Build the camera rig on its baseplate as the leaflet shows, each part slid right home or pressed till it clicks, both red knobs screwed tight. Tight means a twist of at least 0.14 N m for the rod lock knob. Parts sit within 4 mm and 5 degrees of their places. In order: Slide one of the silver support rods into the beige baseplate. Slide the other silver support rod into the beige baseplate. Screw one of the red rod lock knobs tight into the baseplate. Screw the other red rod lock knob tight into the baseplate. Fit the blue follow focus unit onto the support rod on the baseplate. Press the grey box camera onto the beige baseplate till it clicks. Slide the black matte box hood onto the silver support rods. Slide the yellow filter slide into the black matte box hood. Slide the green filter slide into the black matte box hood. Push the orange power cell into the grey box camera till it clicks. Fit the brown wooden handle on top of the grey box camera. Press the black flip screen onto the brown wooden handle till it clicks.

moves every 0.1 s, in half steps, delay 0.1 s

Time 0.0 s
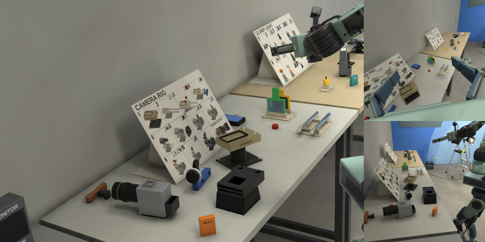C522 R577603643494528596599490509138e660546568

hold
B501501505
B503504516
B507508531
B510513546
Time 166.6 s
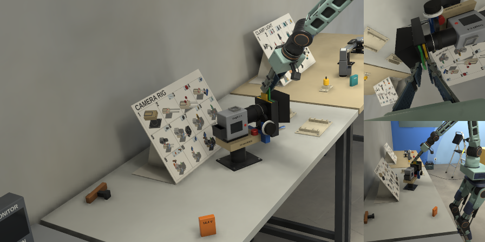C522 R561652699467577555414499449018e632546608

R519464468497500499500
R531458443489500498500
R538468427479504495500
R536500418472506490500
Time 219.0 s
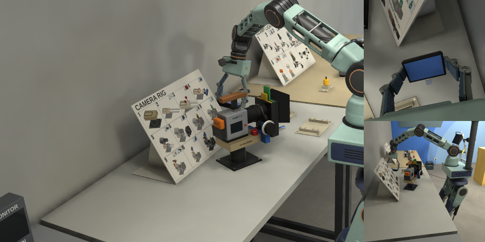C522 R531687762472595483423489562103e575588698

R505430425455514552500
R505432425454514550500
R506432426451512549500
R506430426451508549500
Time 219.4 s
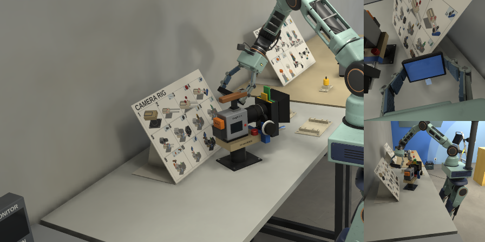C522 R532672746437568462436484575103e592576701

R506428426449508549500e544502523
R507426421450506548500
R509424417454504546500
R510422418460500537500
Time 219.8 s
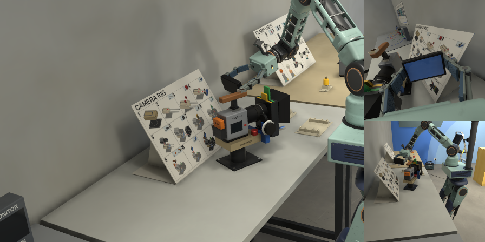C522 R533657729418525449446492584103e603575706

R510422418468498528500
R509424417482498517500
R511426416
R511428416
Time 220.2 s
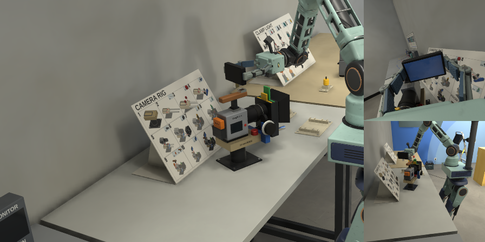C522 R536640711415501447447498585103e608569702

R509432417
R510442414
R511460416
R508504444
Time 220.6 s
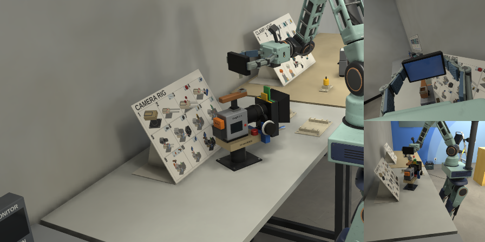C522 R538626693415501447447498585103e613554684

R502540477
R499538498498498501500
hold
hold
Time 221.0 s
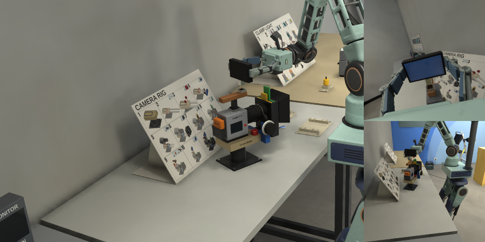C522 R539632688416500446446499584103e612555684

hold
R497510499
R499518498
R499518498498502501500
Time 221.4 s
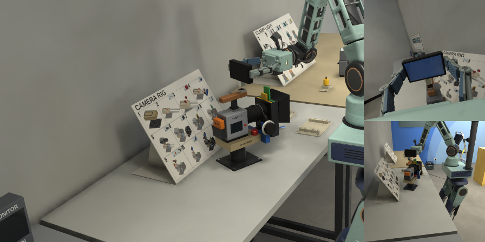C522 R539633688416500446446498584103e612555685

R500516500
R500514500
R500514500
R500514500
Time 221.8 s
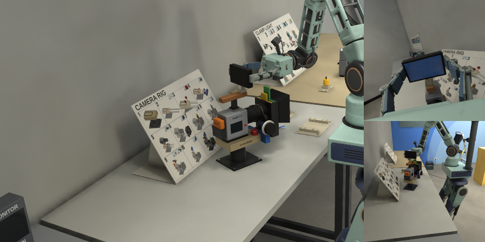C522 R538636688415499447447499585103e611557688

R500514500
R499518498
R499524498
hold
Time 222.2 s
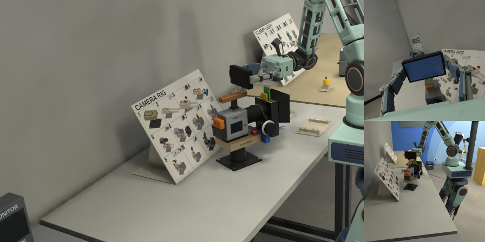C522 R539637688415498447447498585103e610558690

hold
R499518498
R499510498502500496500
R500504500501500497500
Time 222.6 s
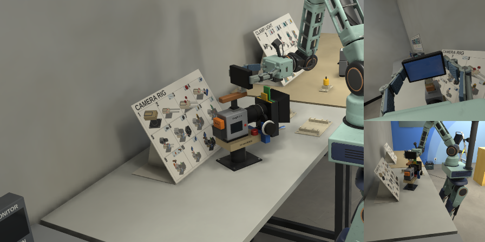C522 R539637688415497447447498585103e610559690

R500498500500502500500
R500496500
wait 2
R500500500500500500500
hold
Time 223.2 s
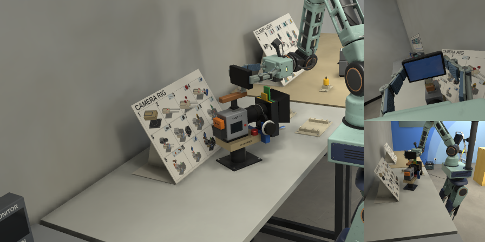C522 R538637688415498447447499585103e610558690

hold
hold
R500500500500500500519
hold
hold
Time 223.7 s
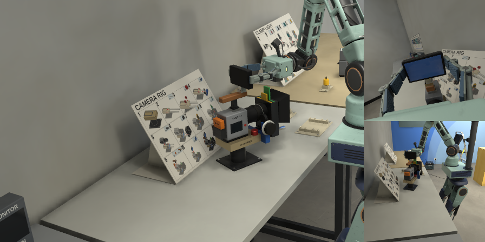C522 R538637688415498447447499585109e610559690

hold
hold
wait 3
R519498511
R543496524500502500500
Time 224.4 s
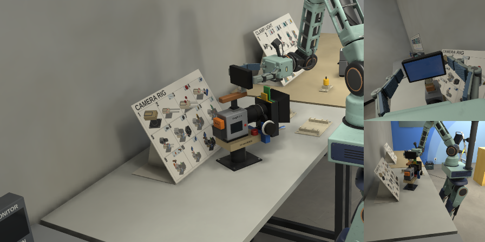C522 R538637688415498447447499585122e610559690

R562486528
R572474524500500500516
R574456510
R573442497
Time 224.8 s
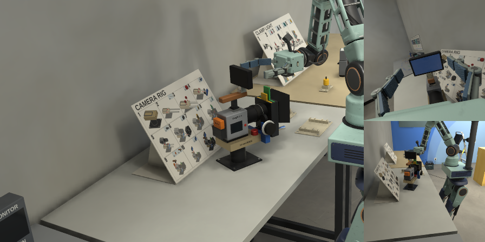C522 R551634693415498448448499585124e616557689

R570438489
R561442490
R548454492
R533468495
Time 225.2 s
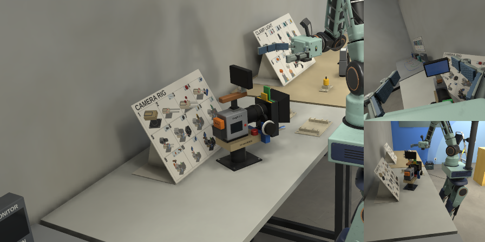C522 R566621692414499448448499586138e624550678

R515484497
R504496499
hold
hold
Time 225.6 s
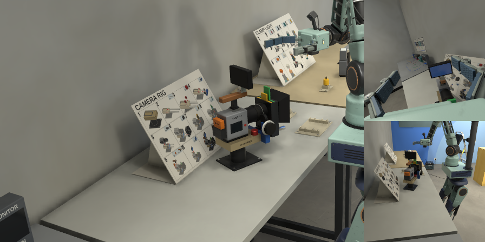C522 R571617691415498448448499585138e626548674

hold
hold
hold
hold
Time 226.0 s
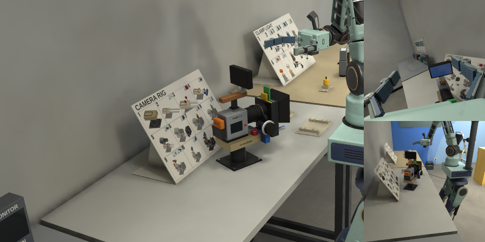C522 R571617691415498448448499585138e625548675

hold
hold
hold
hold
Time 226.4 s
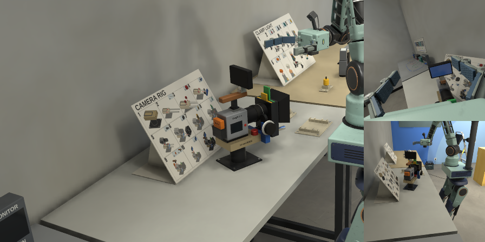C522 R571617691415498448448499585138e625548675

done
